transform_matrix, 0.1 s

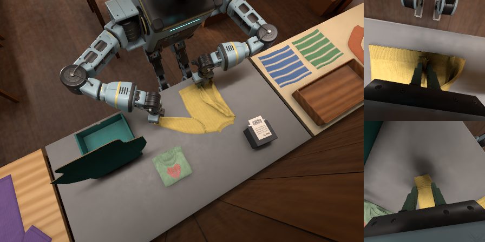R 432 -309 46, 0 1 -100, -80 60 1, 34. L 356 14 17, 0 -1 -100, 8 100 -1, 13. Base. Camera 783 -379 956, -28 18 -94, 49 87 2
right matrix: -0.605 -0.796 -0.002 0.432 -0.796 0.605 0.012 -0.309 -0.008 0.009 -1.000 0.046; gripper: 0.034
left matrix: -0.997 0.077 0.004 0.356 0.077 0.997 -0.012 0.014 -0.005 -0.012 -1.000 0.017; gripper: 0.013
base: 0.000 0.000 0.000

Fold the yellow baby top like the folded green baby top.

left matrix: -0.997 0.078 0.003 0.356 0.078 0.997 -0.011 0.014 -0.004 -0.010 -1.000 0.017; gripper: 0.011
